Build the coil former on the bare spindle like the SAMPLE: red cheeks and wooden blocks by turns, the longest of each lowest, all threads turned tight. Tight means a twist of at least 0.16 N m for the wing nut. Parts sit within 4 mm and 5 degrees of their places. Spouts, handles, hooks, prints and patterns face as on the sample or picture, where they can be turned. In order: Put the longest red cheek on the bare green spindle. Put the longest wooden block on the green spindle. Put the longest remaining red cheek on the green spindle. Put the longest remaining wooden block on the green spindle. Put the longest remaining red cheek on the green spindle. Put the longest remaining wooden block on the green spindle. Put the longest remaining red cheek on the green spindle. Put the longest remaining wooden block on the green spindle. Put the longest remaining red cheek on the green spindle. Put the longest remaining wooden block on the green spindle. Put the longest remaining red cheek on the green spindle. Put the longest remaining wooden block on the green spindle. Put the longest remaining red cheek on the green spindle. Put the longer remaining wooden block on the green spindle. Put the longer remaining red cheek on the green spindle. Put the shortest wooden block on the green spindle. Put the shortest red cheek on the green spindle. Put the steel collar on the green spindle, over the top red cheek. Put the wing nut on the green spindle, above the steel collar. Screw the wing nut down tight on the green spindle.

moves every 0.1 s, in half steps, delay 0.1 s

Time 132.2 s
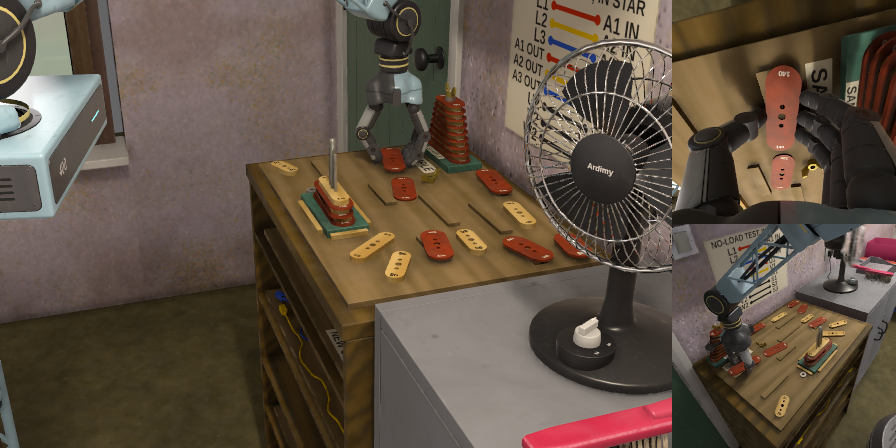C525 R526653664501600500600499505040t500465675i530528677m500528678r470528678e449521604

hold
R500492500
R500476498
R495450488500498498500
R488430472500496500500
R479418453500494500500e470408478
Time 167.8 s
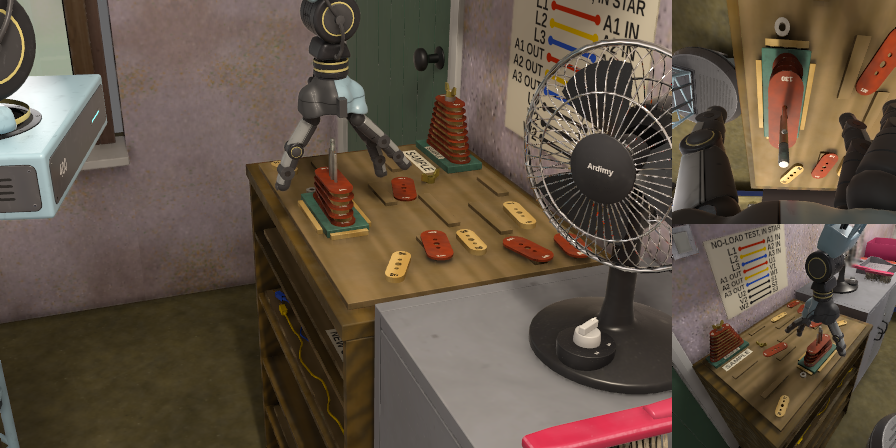C525 R495637599500600500595500531152t500409676i530624657m500589679r470624657e440468574

R517450498500480500500t500510500m500490500
R532438498500466498500t500511500m500490500
R546438497500450498500t500509500m500490500e503474464
R557446496500440498500t500507500m500490500
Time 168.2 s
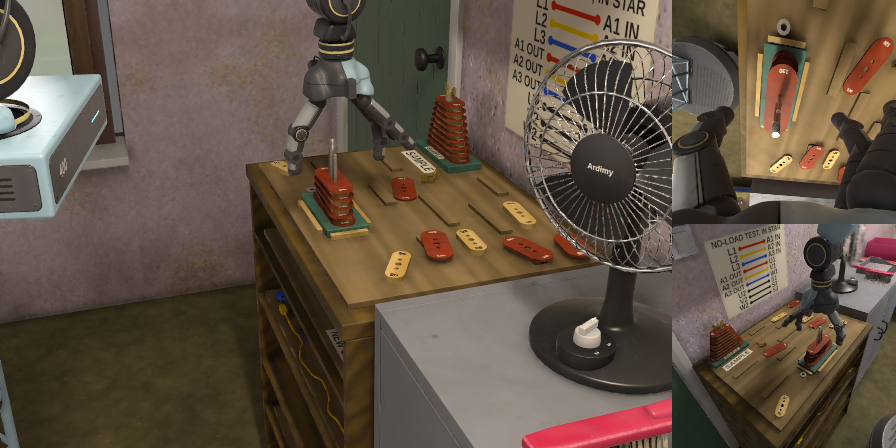C525 R499626599500600501588499547130t500422676i530624657m500575679r470625657e438462567

R563458495500434500500t500506500m500489500
R563472495500432500500t500506500m500489500
R565486494502430499500t500507500m500489500
R565500496502430499500t500508500m500489500
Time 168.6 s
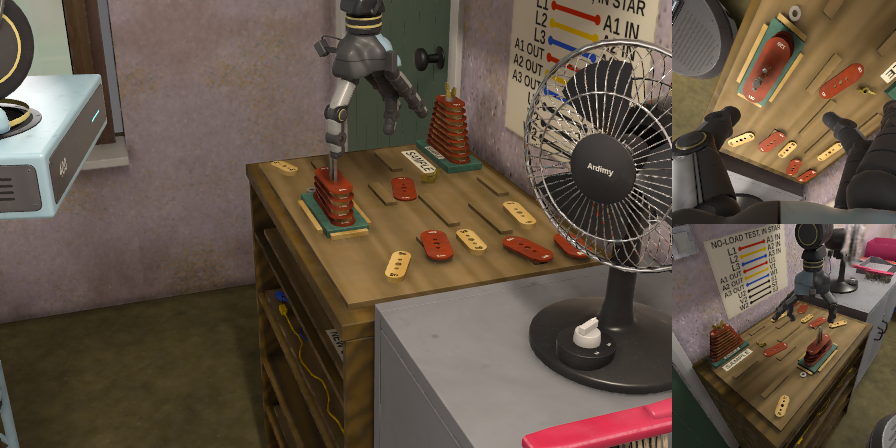C525 R510618598500600501561499579112t500428676i530624657m500564678r470625657e444461561

R567510496502432499500t500508500m500489500
R565518496502432499500t500509499m500489498
R565524494504432499500t500509499m500489493
R565528494504430501500t500509499m500488488e566542469
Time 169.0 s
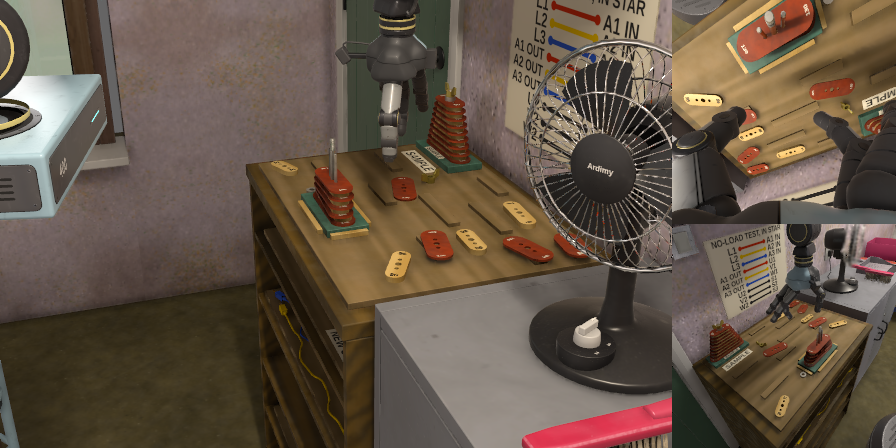C525 R524620597500600503516497599090t500437676i530624657m500550678r470625657e456466554

R565532494502430500500t500509500m500489485e567548471
R563536497502430500500t500509500m500490488e567552471
R565538496504432499500t500510497m500491494e568554468
R565540494504432501500t500511491m500496498
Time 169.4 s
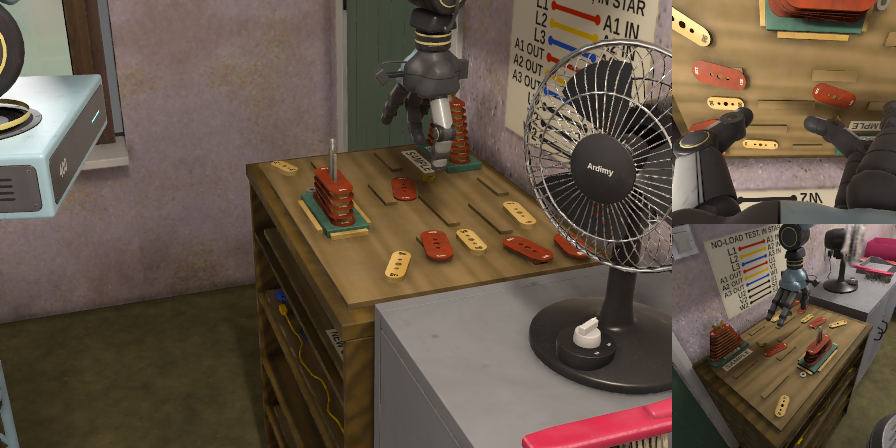C525 R537626596497600504466495594065t500447676i530624657m500535662r470625657e470475547

R565540496504432501500t500512486m500496499
R565540498502430500500t500511485
R565542496502430500500t500510490m500498500
R565542496502432500500t500508495
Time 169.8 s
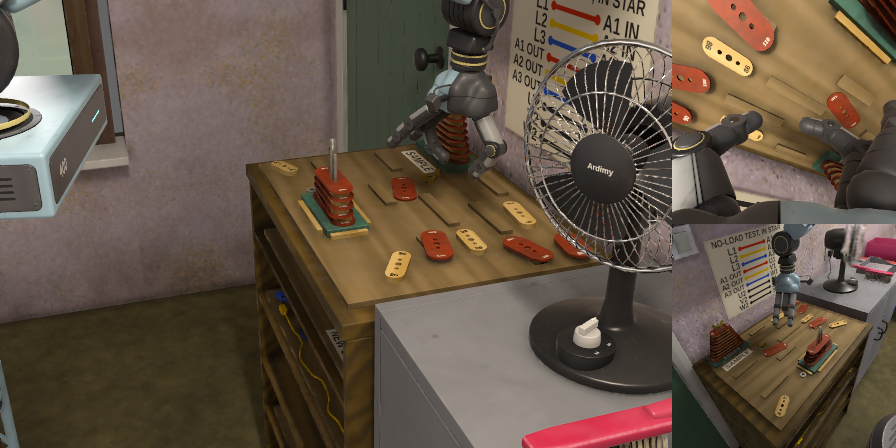C525 R552636595493600503422492562042t500463661i530624657m500529660r470625657e487493540

R565542496502432500500t500500504i500498502m500492497r500498501
R565540496502432500500t500494504i500501500m500499500r500500499
R563540497502434500500t500497500r500501499
R556536498502440500500t500502497
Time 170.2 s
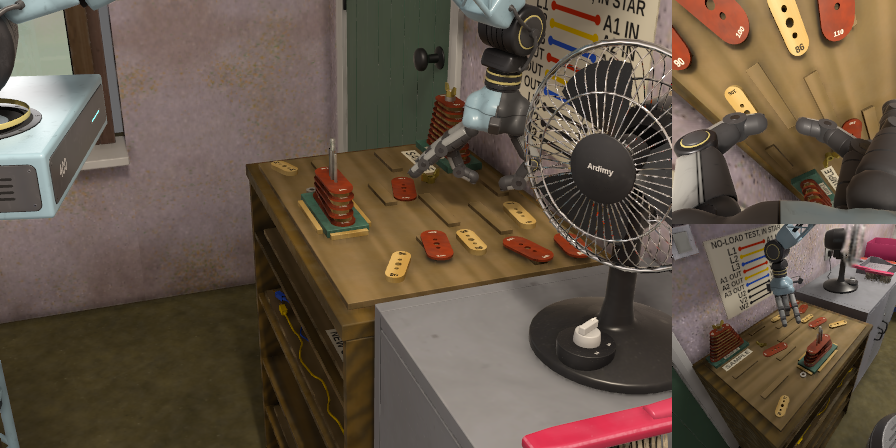C525 R565644594490600501402490517038t500464661i530625657m500525659r470623658e497511537

R546530497502450500500
R533520498500462500500m500501500
R523514498500476498500t500503499
R512506501500486498500t500503500
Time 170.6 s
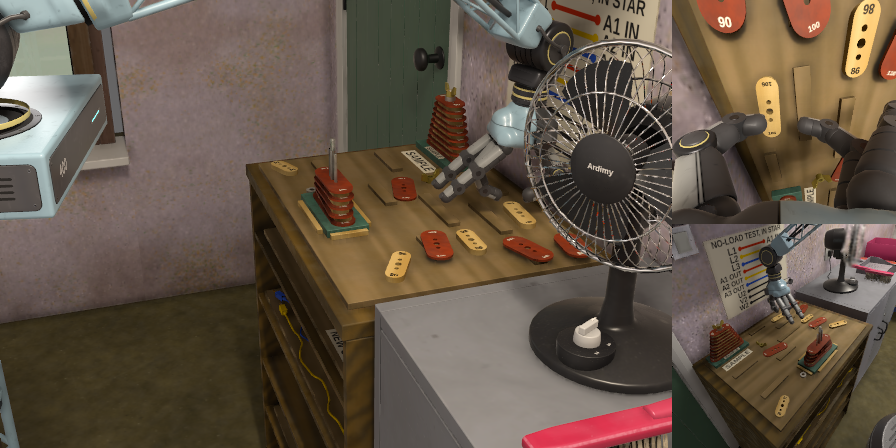C525 R573649594489599499402489486037t500467658i530625656m500527660r470625656e500521536

hold
R500500500
hold
hold
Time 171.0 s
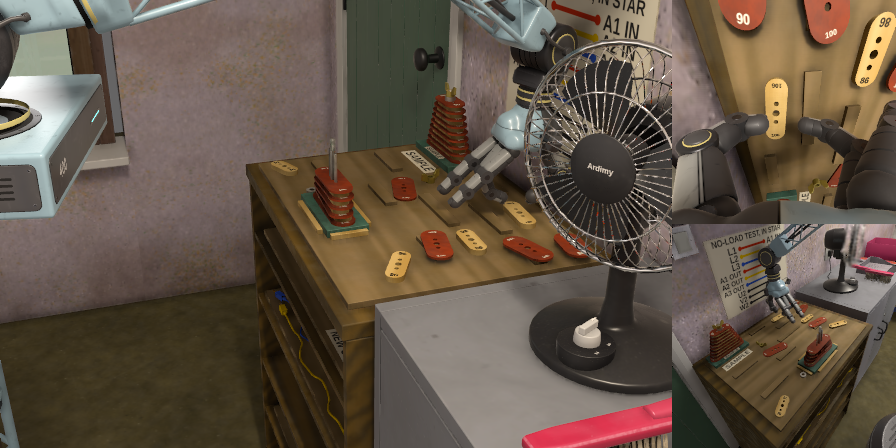C525 R575650594490599498403489480035t500469658i530625656m500528660r470625657e501523537

R504504501
R506508501
R507518504
R508522502
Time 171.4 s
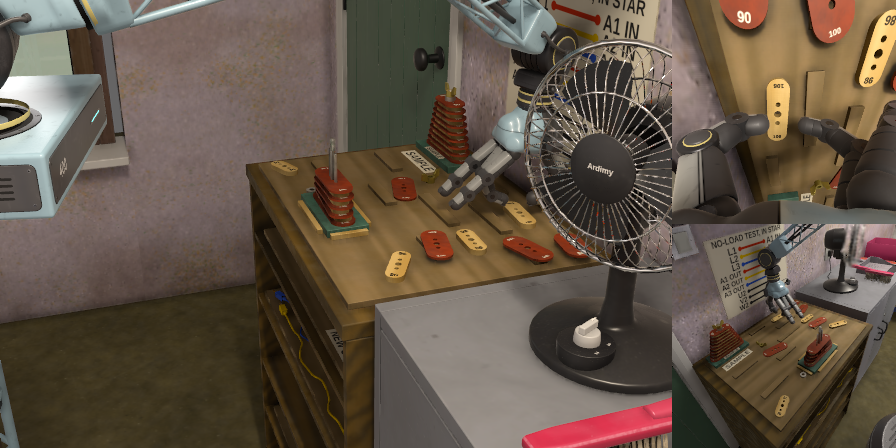C525 R576652594490599498403489480035t500470658i530625656m500528660r470625657e501525537

R504522501
R500520500
R500514500
R500508500
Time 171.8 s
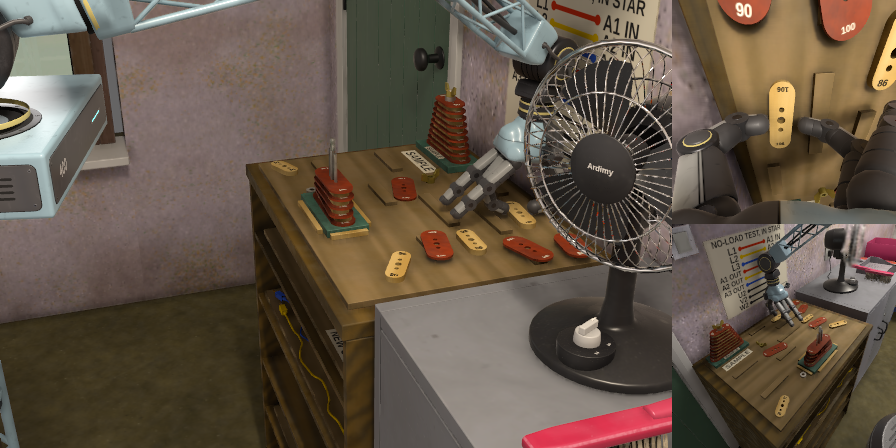C525 R576656595489599498403489480035t500470658i530625656m500528660r470625657e502528538

hold
R500500500t500501500m500498500
Rt500505500m500495500
Rt500508500m500492500
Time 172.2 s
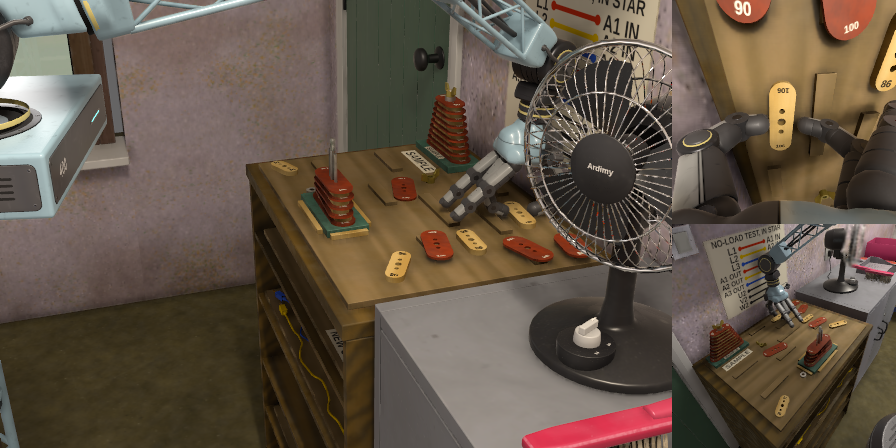C525 R577657595490599498403489480034t500470658i530625656m500527660r470625657e502529538

Rt500511500m500495500
Rm500495500
Rt500498499i500499501m500497499r500498501
Rt500498498i500495505m500494497r500493506
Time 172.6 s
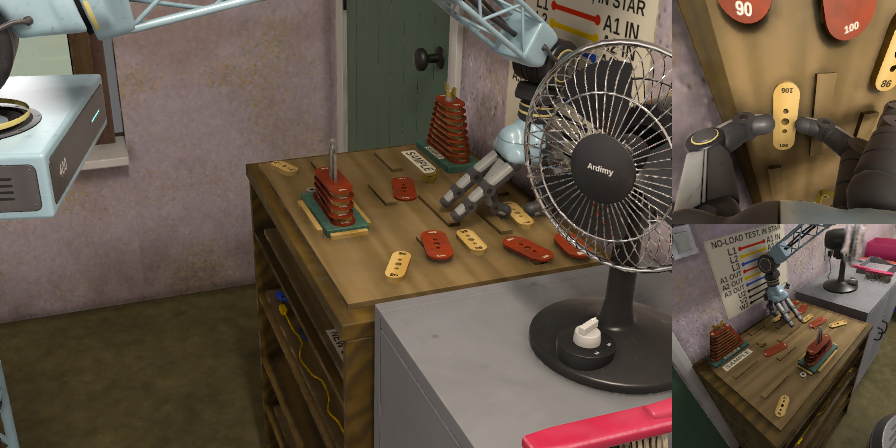C525 R577657595490599498403490480024t500477659i530625656m500524661r470625657e502529538

Ri500492507m500494497r500493506
Rt500502498i500492507m500493498r500492506
Ri500492506m500495499r500492506
Ri500493505r500492506
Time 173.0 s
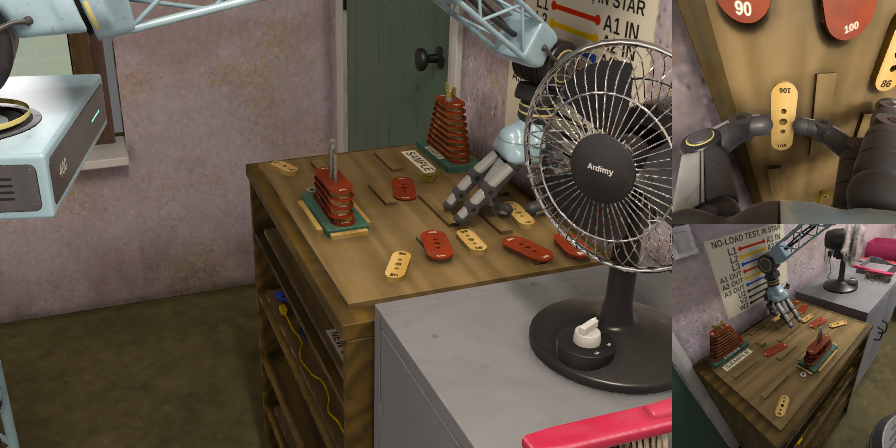C525 R577657595490599498403489480024t500474658i530618663m500521659r470616664e502529538

Ri500495504r500492505
Ri500493504r500492505
Ri500495503r500492505
R500490500i500497502r500493504
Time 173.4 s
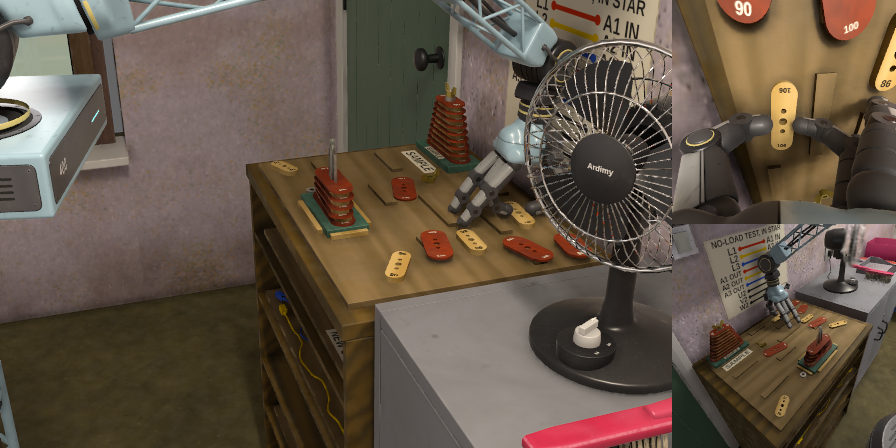C525 R577657595490599498403489480023t500474657i530608670m500521660r470606671e502529538

R498476500i500495503
R488450499
R473432499t500504499i500497501m500495498r500498501
R450420502500498500500i500498501e473404493
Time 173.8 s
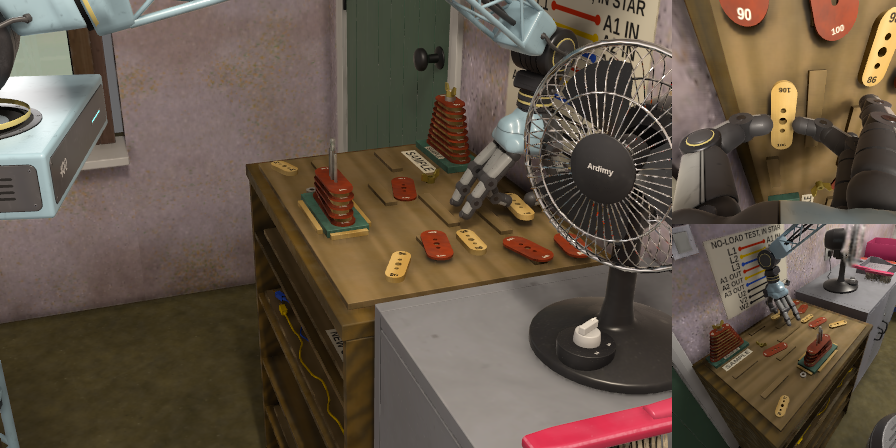C525 R575650595490599498402490480023t500474657i530604672m500520660r470601673e501525537

R431422505i500498501
R416426506500496502500i500497502
R410432504500496502500
R408436504500496502500
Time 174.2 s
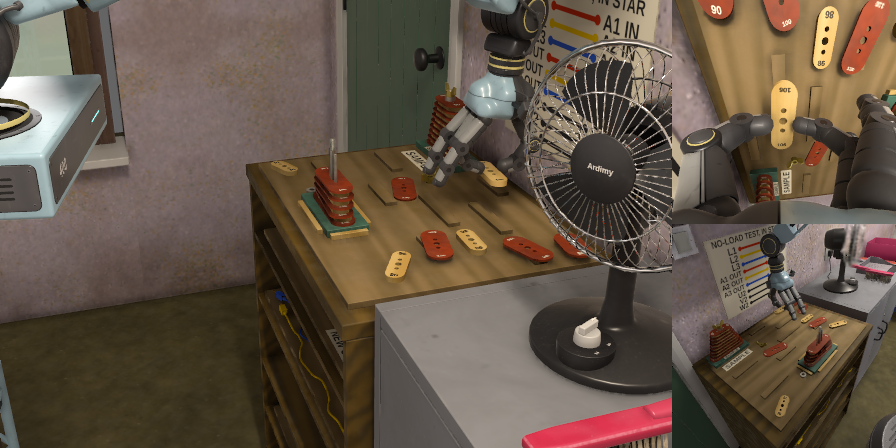C525 R561635595490600498403490478023t500475658i530601674m500521660r470600674e494504535

R404440505
R402444506500496502500
R400448506
R400452506500496502500
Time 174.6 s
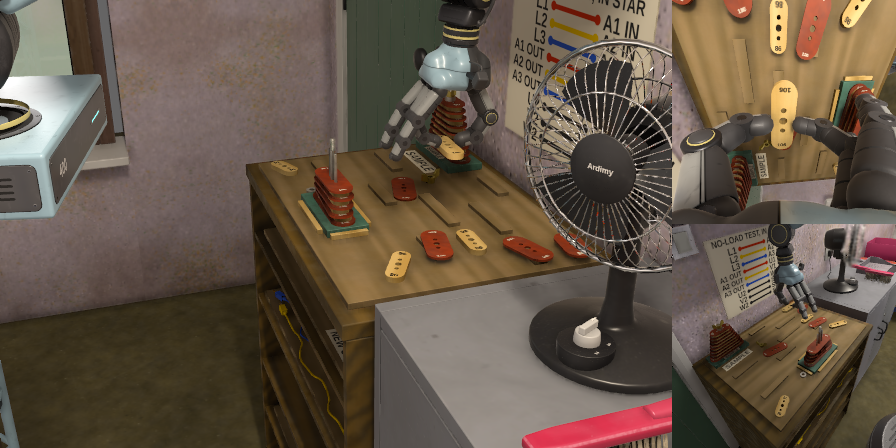C525 R541623596491600498403491476023t500475658i530600674m500521660r470600674e484485532

R398454505500496502500
R395460507500496502500
R393466506500496502500
R393480508500496502500e448452503
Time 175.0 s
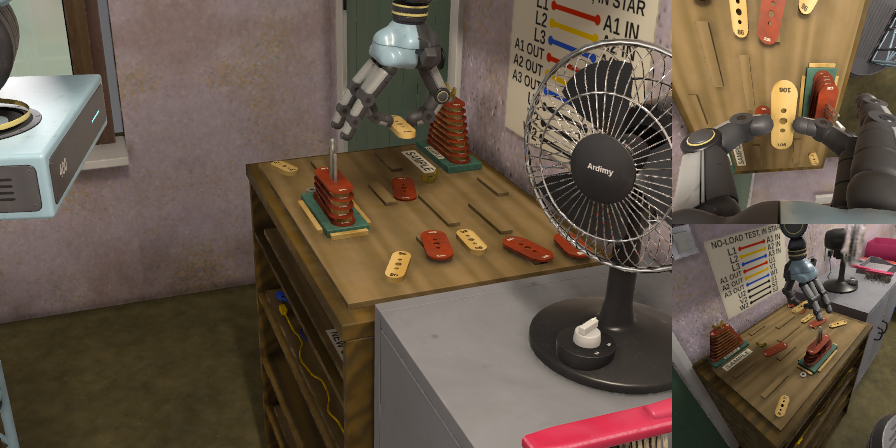C525 R518613598491600498404491473023t500475658i530600674m500521660r470600674e470467530

R395494507500496502500e454460509
R404514505499496504500e467476515
R421528503
R448532501500498502500
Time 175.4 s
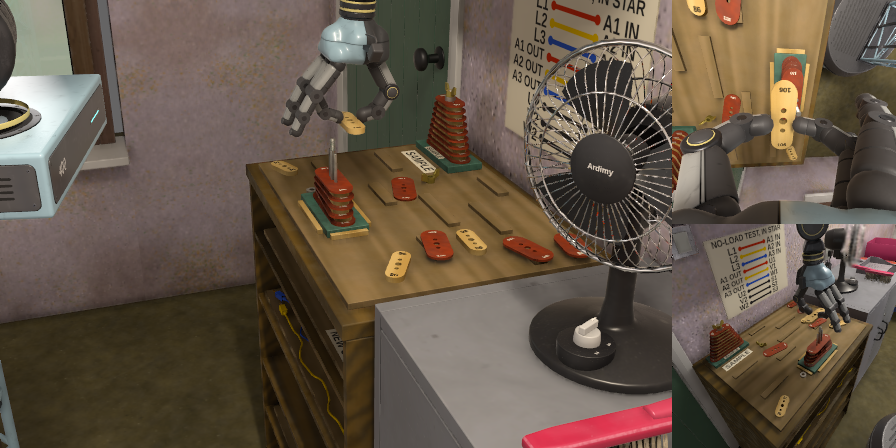C525 R498615599490599497405490471023t500475658i530600674m500521660r470600674e462461533

R471522501
R487512501
hold
hold
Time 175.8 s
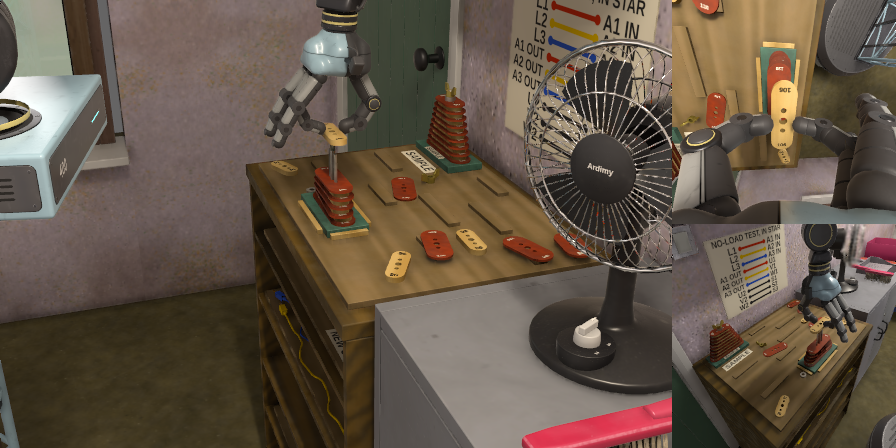C525 R494618599490599497405490471023t500475658i530600674m500521660r470600674e462462535

hold
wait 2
R500502500502498499500
R500506500
R500510498500500498500
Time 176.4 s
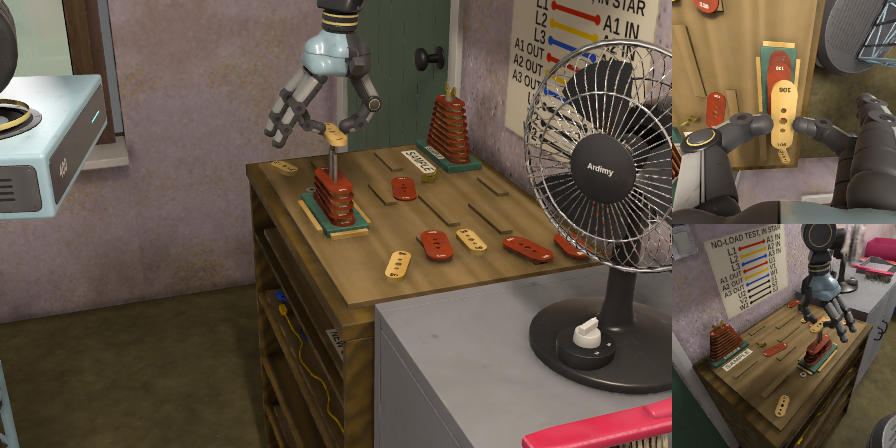C525 R494618599491600498405490470023t500475658i530600674m500521660r470600674e462462535

R500512498
R498512500
R498512500
R500512500
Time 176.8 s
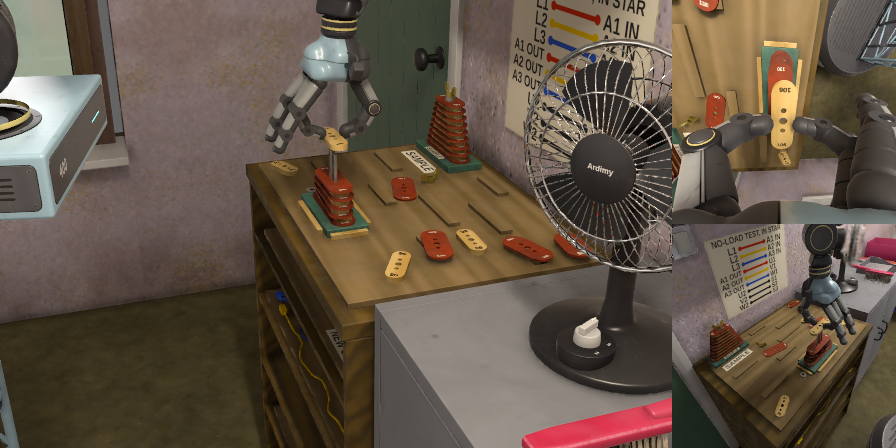C525 R494621599491600497405491470023t500475658i530600674m500521660r470600674e463463535

R500512500t500503499i500501499m500494497
R500512500
R500510498
R500510498i500499500
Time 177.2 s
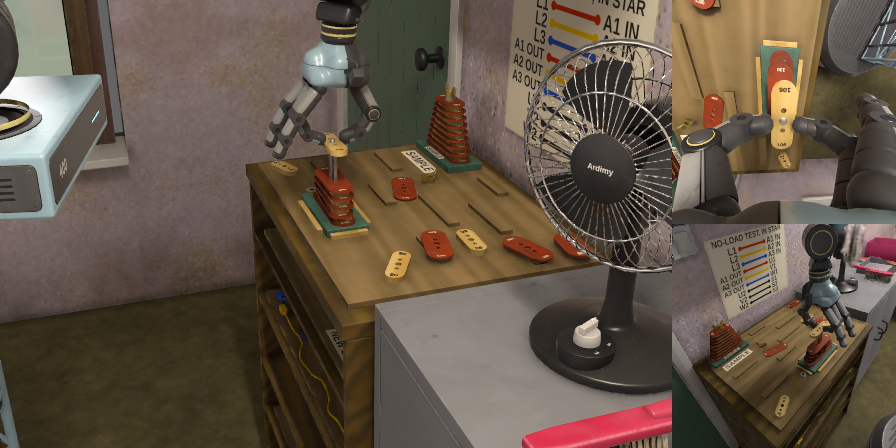C525 R494623599491600498405491470023t500474658i530601674m500521660r470600674e464464537

R500510500
R500506500
hold
hold
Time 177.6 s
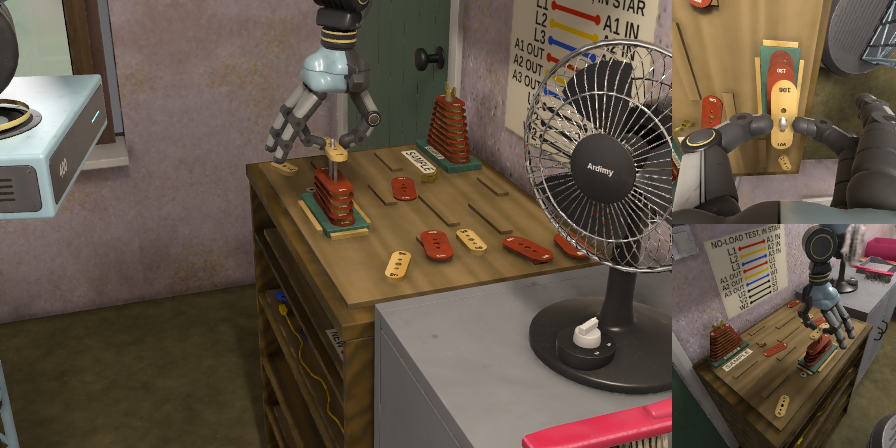C525 R494625599491600497405491470023t500474658i530600674m500521660r470600674e465465537

hold
R500508500
R500518500
R498534500
R498546500
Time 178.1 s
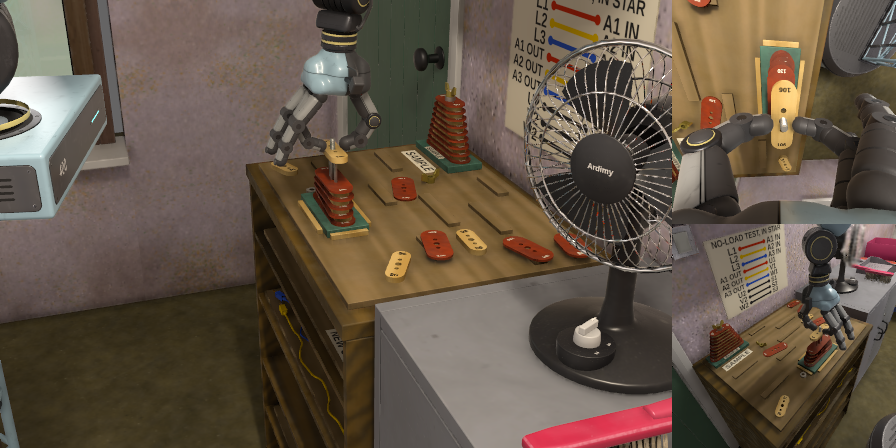C525 R494627599491600497405491470023t500474658i530600674m500521660r470600674e467467539

R498546500
R500540500500500498500
R500528500
R500518500t500502500m500495498
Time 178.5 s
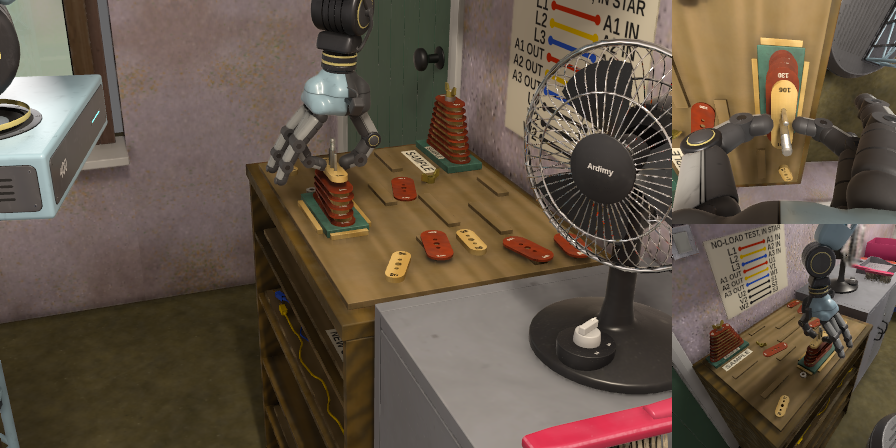C525 R494636599492600497405491470023t500474658i530600674m500521660r470600674e470472542

Rt500501500m500498499
Rt500499500m500501500
hold
Rt500498500m500501500
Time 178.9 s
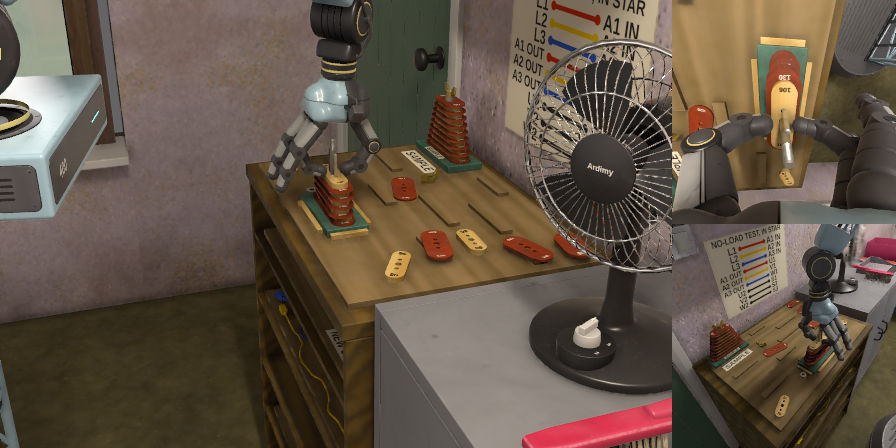C525 R494638599492600498405492470023t500474658i530600674m500521660r470600674e470472542

Rt500498500m500502500
Rt500496500m500504500
Rt500495500i500508496m500506500r500508496
Rt500497500i500515491m500505500r500515491
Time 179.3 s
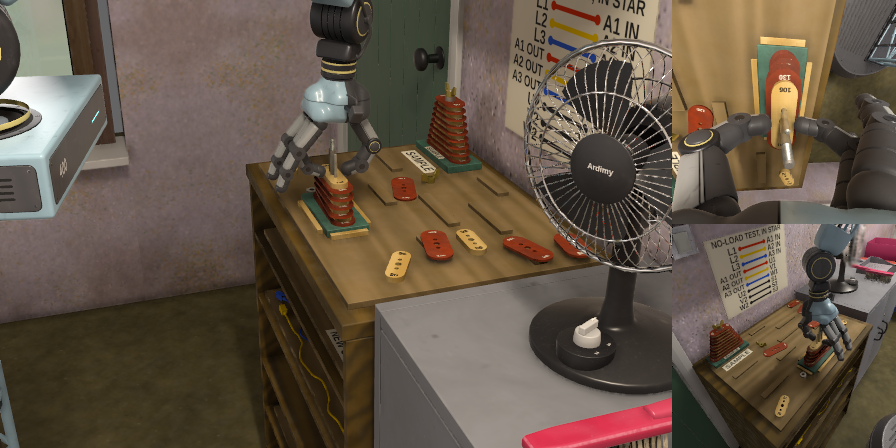C525 R494638599492600498405492470031t500471658i530601673m500525660r470601673e470473542

Rt500499500i500516490r500518489
Ri500515489r500515489
Ri500511491r500510492
Ri500508494r500506495
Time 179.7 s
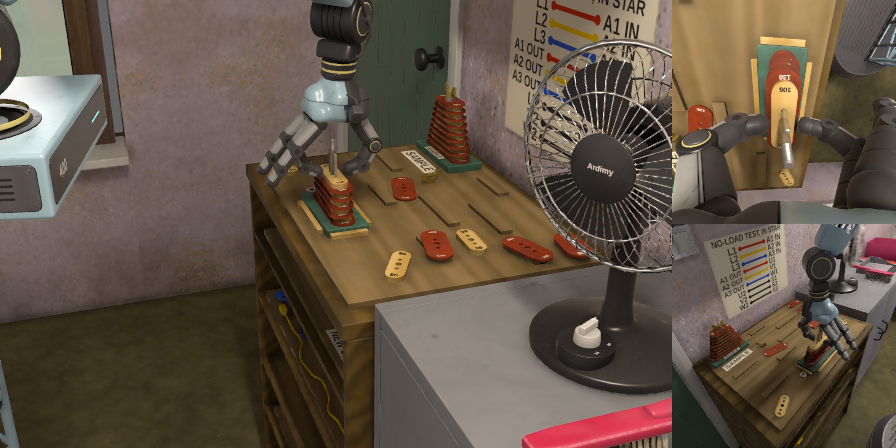C525 R494638599492600498405492470035t500470658i530618662m500528660r470619662e470472542

Rr500504497
Ri500502498
hold
Ri500501499r500501499
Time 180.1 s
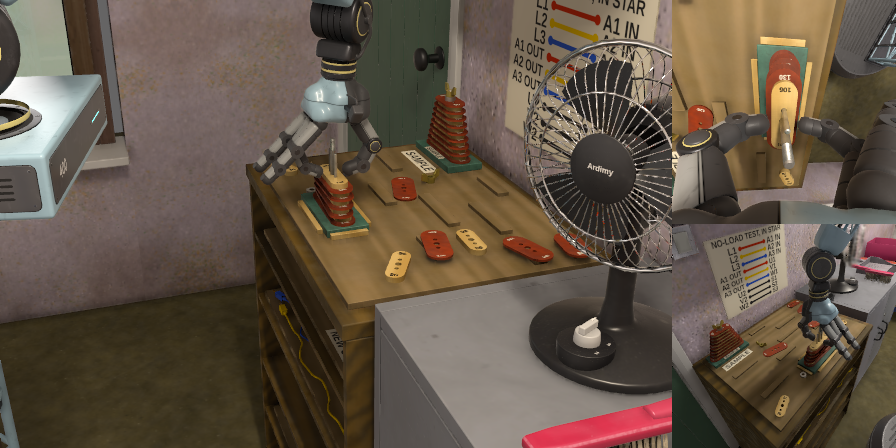C525 R494638599492600498405492470035t500470658i530623659m500528660r470624658e470472542

Ri500503497
R499488498i500503497
R500474498i500504496
R502448500502504500500i500503497
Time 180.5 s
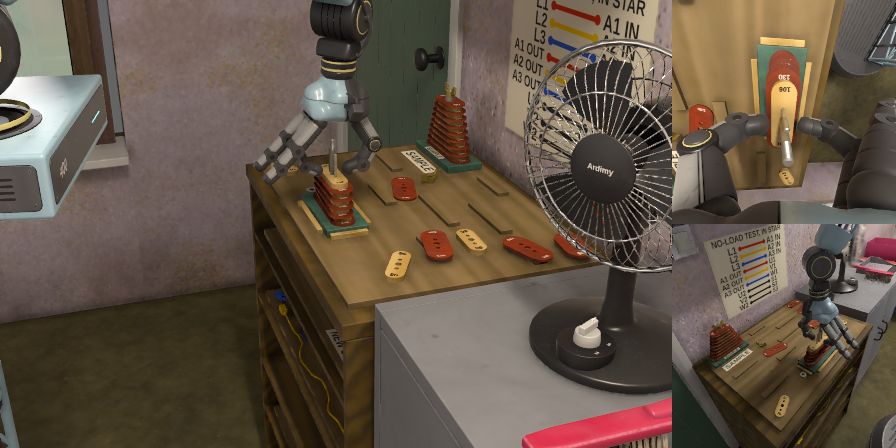C525 R494635599492600498405492470035t500470658i530620661m500528660r470623658e469471541

R505428503500508500500i500503497e471460474
R513416505500516502500e465456475
R518418511500522502500i500503497
R525436515500530502500i500503497
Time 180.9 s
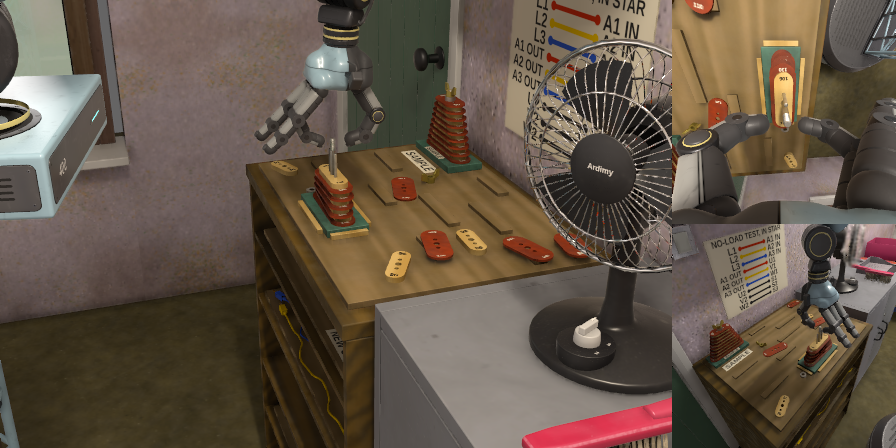C525 R496620600491600499402491480035t500470658i530619662m500528660r470623658e463463536

R531452516500536502500i500503497
R531472516500538502500i500507494
R532484518500538502500
R531498518500538502500i500508493
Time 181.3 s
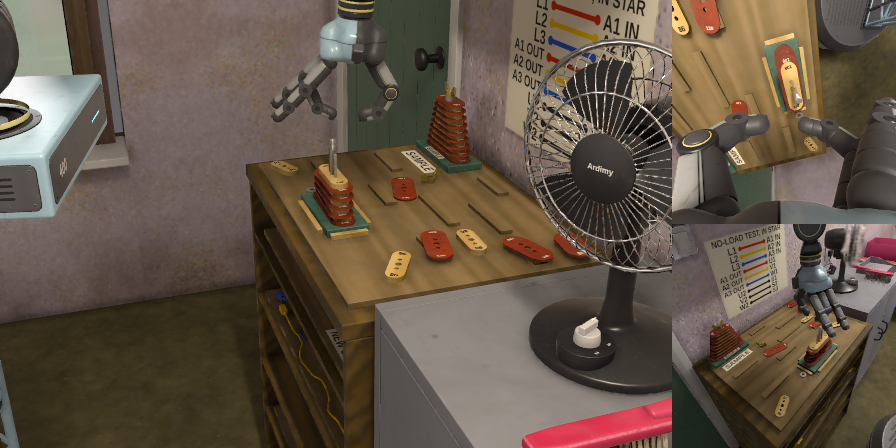C525 R502613603490600500401490503035t500470658i530620661m500528660r470623658e461461536

R531506516501538502500i500503497
R531516516501538502500
R532522514501538502500
R531530516500536502500
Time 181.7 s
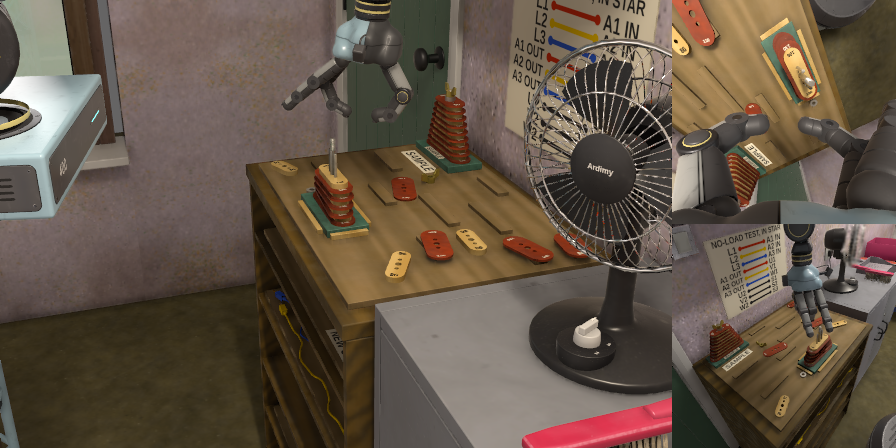C525 R508615607489599503405488530035t500470658i530624657m500528660r470623658e463464539

R531536518500536500500
R529544516500538500500
R531550516502538500500
R529558516502536500500
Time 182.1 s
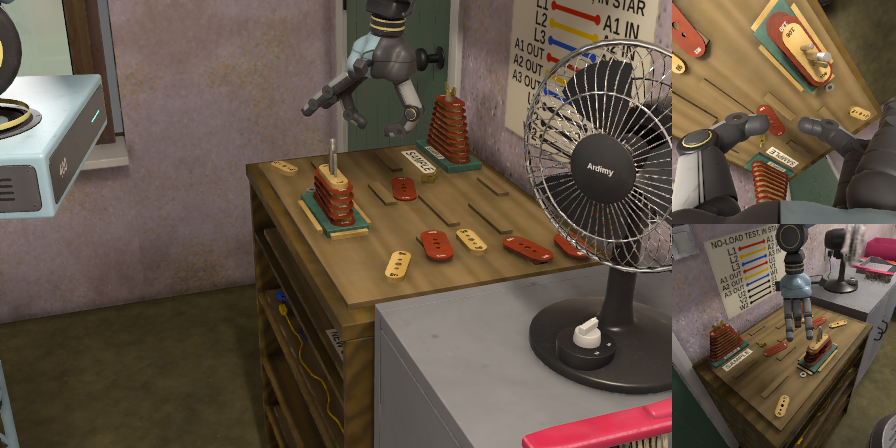C525 R514623610489599506417488554035t500470658i530625657m500528660r470623658e468470544

R529562516502536500500e522544534
R529568516502538500500
R531572518502538500500
R531574516502538500500
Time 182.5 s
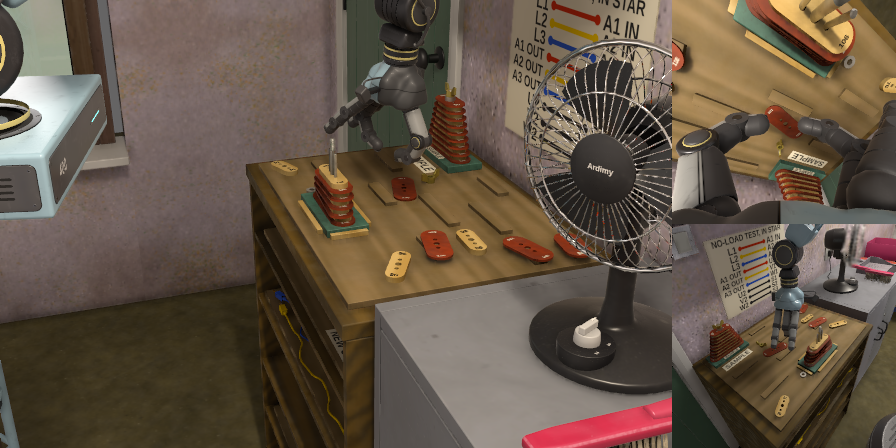C525 R520636614490599509434486574035t500470658i530625657m500528660r470623658e473480550

R531570516502536499500
R527562515502534499500
R523550514502532499500
R518534511502524499500
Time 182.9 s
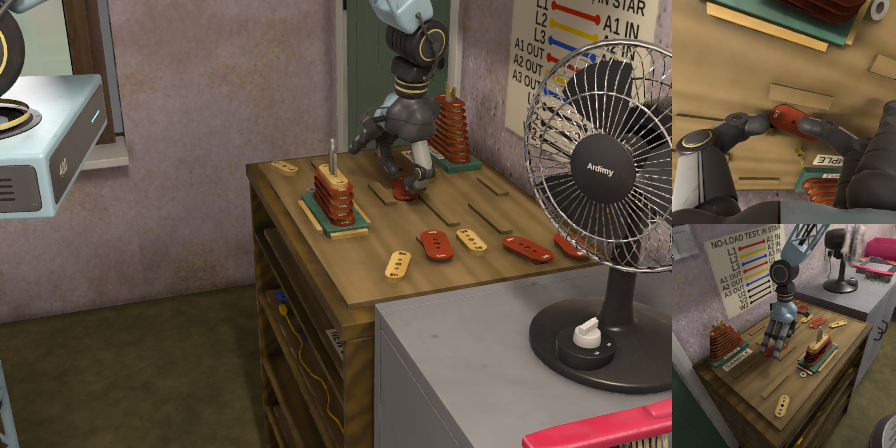C525 R527651618492599512458486589035t500470658i530625657m500528660r470623658e479493558

R511520505502516499500
R506508501
hold
hold
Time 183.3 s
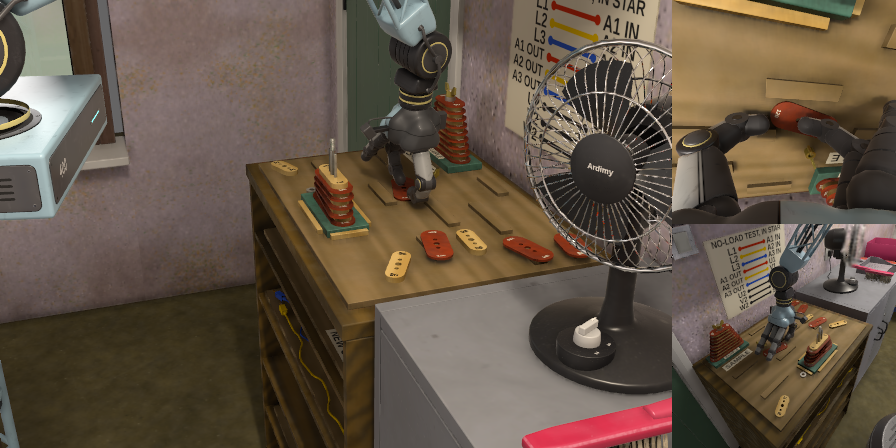C525 R529654618494599514464485592035t500470658i530625657m500528660r470623658e479495559

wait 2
R500500500
R500504500
R500510500
R500512500
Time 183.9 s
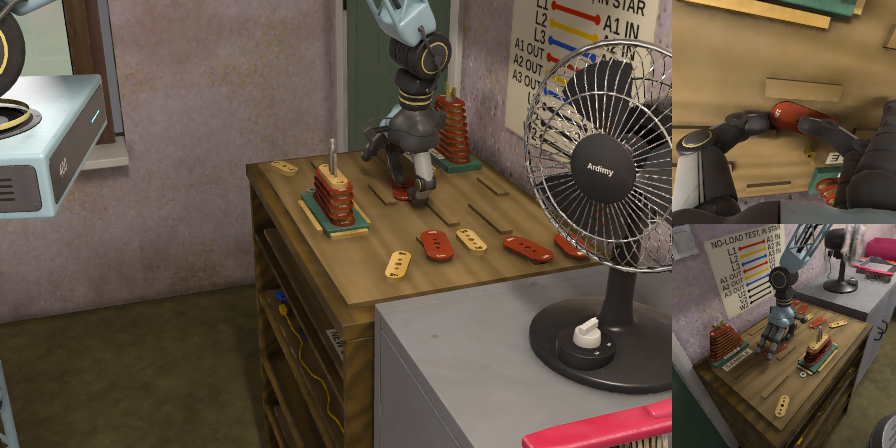C525 R529654619494599514464485592035t500470658i530625657m500528660r470623658e479495559

R500512500
R499508504
R496504507
R493500511
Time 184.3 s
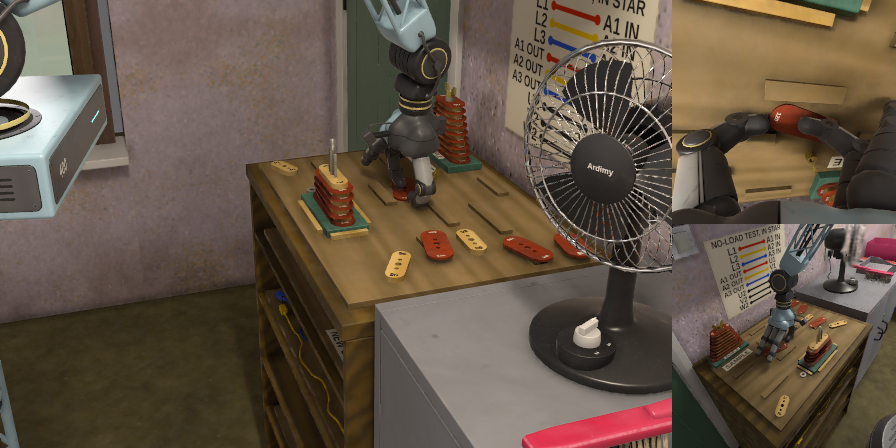C525 R529657619494599514464485592035t500470658i530625657m500528660r470623658e480497559

R493500511
R492500508
R492500508
R490500508
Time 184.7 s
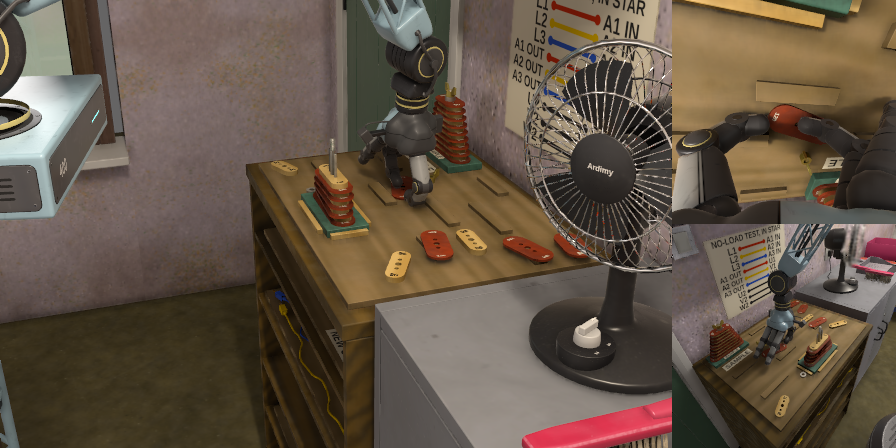C525 R527657621494599514464485592035t500470658i530625657m500528660r470623658e479497561

R492500508
R492500508
R492500508
R490500508
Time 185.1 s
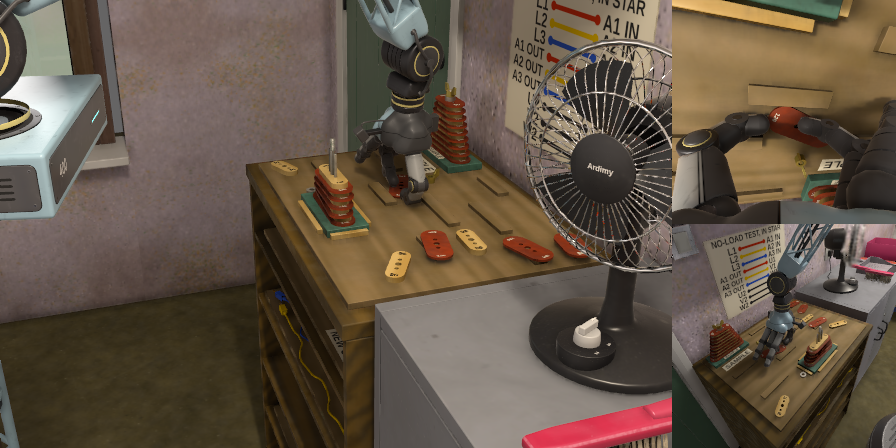C525 R525657623494599514464485592035t500470658i530625657m500528660r470623658e478497562

R490500508
R490500508
R491500510
R491500510
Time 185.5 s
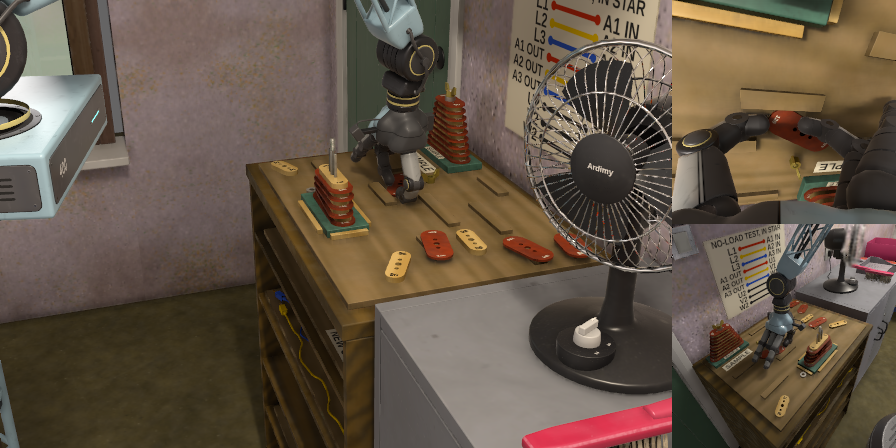C525 R523657625494599514464485592035t500470658i530625657m500528660r470623658e477497563

R492500508
R492500508
R494500509
R495500511
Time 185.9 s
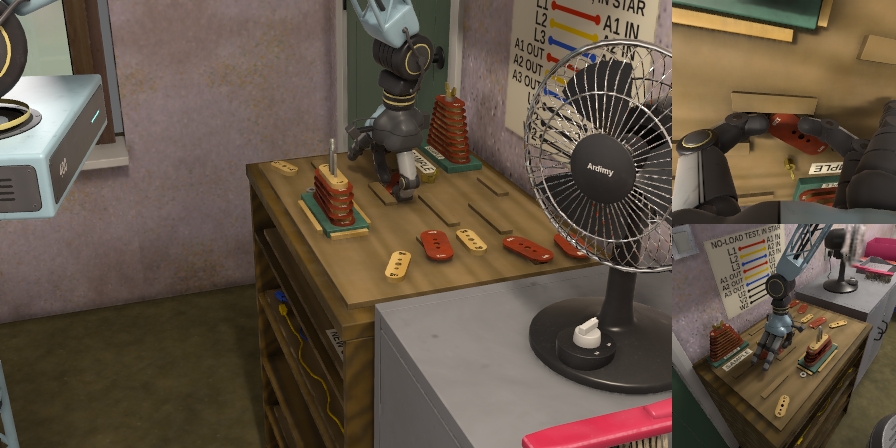C525 R522657627494599514464485592035t500470658i530625657m500528660r470623658e476497565

R495500511
R495500511
R495500511
R497500512
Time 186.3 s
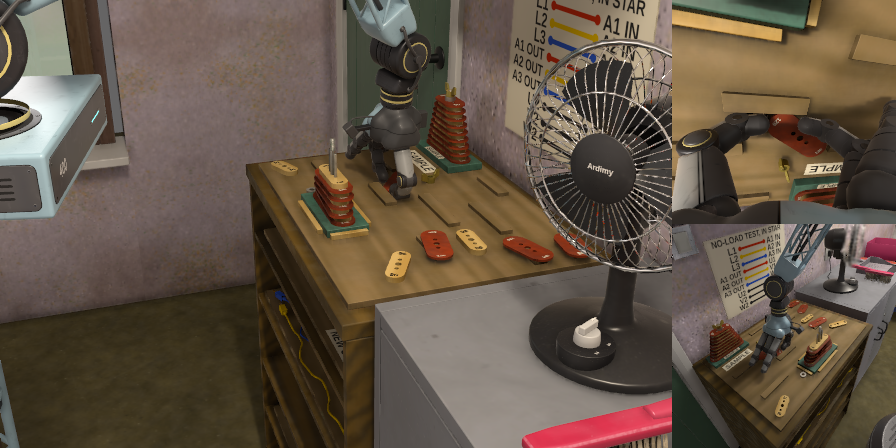C525 R521657629494599514464485592035t500470658i530625657m500528660r470623658e476497566

R497500512
R496500509e492504515
R497500505e493502513
Re497500505
